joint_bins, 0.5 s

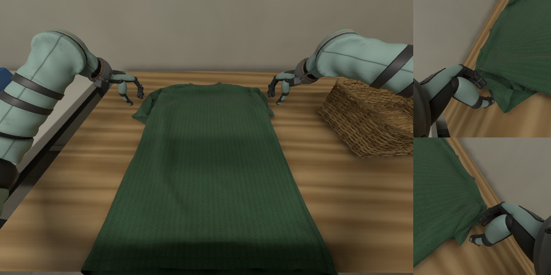R joints 109 75 -80 90 101 -64 48, 688 -241 65, 1 0 -100, 96 27 1, 32, tips 13 17 105, 18 61 105, 3 61 105. L joints 77 58 -23 86 98 -98 34, 683 248 65, 0 0 -100, -88 48 0, 31, tips 12 -18 105, 18 -61 106, 3 -62 106. Torso joints 83. Base. Head 0 30. Camera 275 0 361, 62 0 -78, 0 -100 0

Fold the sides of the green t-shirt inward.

120 126 117 135 104 145 146 102 128 128 128 128 128 128 128 128 128 111 124 128 134 111 145 125 101 128 128 128 128 128 128 128 128 128 128 128 128 128 128 128
